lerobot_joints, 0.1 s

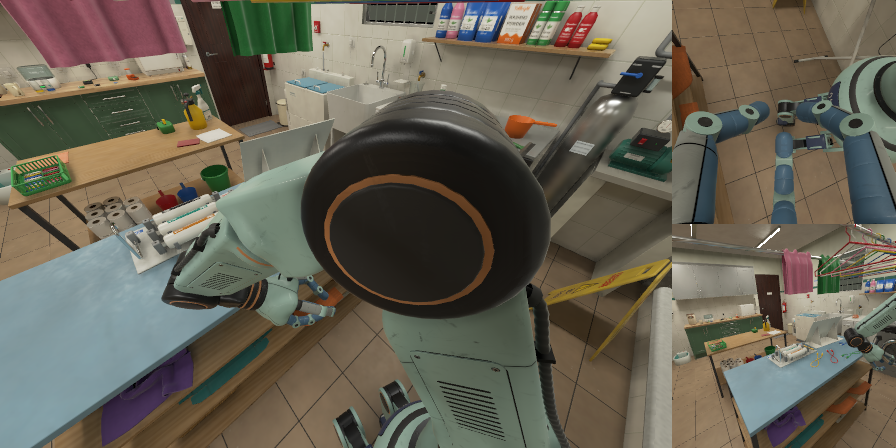R joints -41 15 113 -30 89 -98, 264 102 144, -18 -72 -67, -92 37 -15, 29, tips 0 -24 147, 19 11 147, -19 11 147. Torso joints 220. Base. Head -26 44. Camera 49 174 612, 65 -31 -69, -44 -90 0
{"j1.pos": -41.3, "j2.pos": 15.1, "j3.pos": 113.4, "j4.pos": -30.0, "j5.pos": 89.0, "j6.pos": -98.0, "grip.pos": 20, "thumb_x.pos": 0.0, "thumb_y.pos": -24.0, "thumb_z.pos": 146.9, "index_x.pos": 18.6, "index_y.pos": 10.9, "index_z.pos": 147.1, "middle_x.pos": -18.6, "middle_y.pos": 10.9, "middle_z.pos": 147.1, "t1.pos": 220.1, "forward.pos": 0.0, "left.pos": 0.0, "turn_left.pos": 0.0, "pan.pos": -25.8, "tilt.pos": 44.0}

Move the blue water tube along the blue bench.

{"j1.pos": -37.2, "j2.pos": 16.6, "j3.pos": 109.7, "j4.pos": -25.4, "j5.pos": 89.2, "j6.pos": -95.5, "grip.pos": 2, "thumb_x.pos": 0.0, "thumb_y.pos": -17.6, "thumb_z.pos": 143.7, "index_x.pos": 9.9, "index_y.pos": 5.7, "index_z.pos": 141.9, "middle_x.pos": -9.9, "middle_y.pos": 5.8, "middle_z.pos": 141.9, "t1.pos": 220.1, "forward.pos": 0.1, "left.pos": 0.0, "turn_left.pos": 0.0, "pan.pos": -26.0, "tilt.pos": 44.0}
